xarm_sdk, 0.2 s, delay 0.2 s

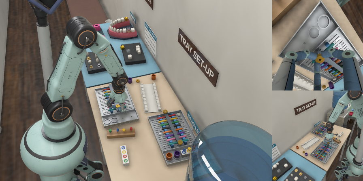R 261 149 55, -8 10 -99, -35 93 12, 18, tips 0 -11 132, 17 9 132, -19 10 132. Base. Camera 212 -934 1168, 10 73 -67, 99 -16 -2
arm.set_servo_cartesian([260.6, 149.2, 54.6, 172.9, -2.0, -159.4])
arm.set_gripper_position(109)
arm.move_thumb(0.0, -10.5, 131.6)
arm.move_index(17.3, 9.4, 132.0)
arm.move_middle(-18.7, 9.7, 132.3)
base.move(0.0, 0.0, 0.0)

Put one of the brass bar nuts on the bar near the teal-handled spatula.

arm.set_servo_cartesian([260.4, 150.1, 47.5, 173.1, -2.1, -159.2])
arm.set_gripper_position(20)
arm.move_thumb(0.0, -6.7, 128.4)
arm.move_index(7.4, 5.4, 126.0)
arm.move_middle(-8.7, 6.6, 126.3)
base.move(0.0, -0.1, 0.0)
